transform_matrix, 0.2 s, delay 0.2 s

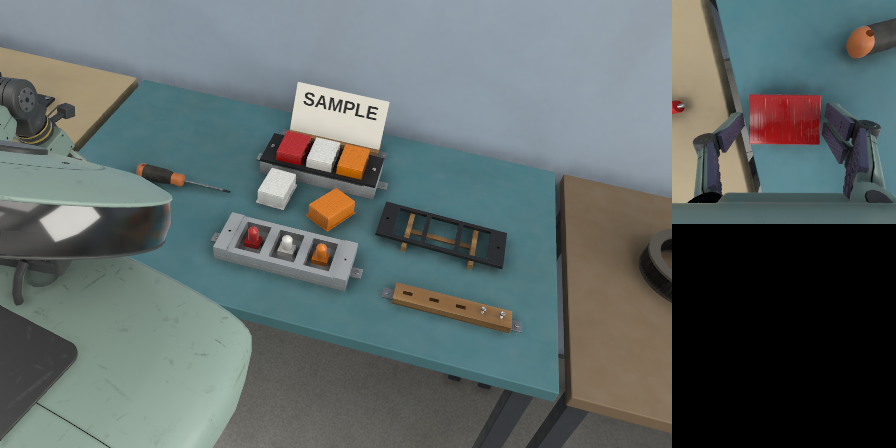R 607 487 34, 34 -1 -94, -2 -100 0, 97. Base. Camera -64 -344 894, 67 25 -70, 43 -90 10
matrix: 0.939 -0.020 0.343 0.607 -0.018 -1.000 -0.007 0.487 0.343 0.000 -0.939 0.034; gripper: 0.097
base: 0.000 0.000 0.000

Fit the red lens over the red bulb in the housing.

matrix: 0.939 -0.019 0.344 0.609 -0.018 -1.000 -0.006 0.486 0.344 0.000 -0.939 0.028
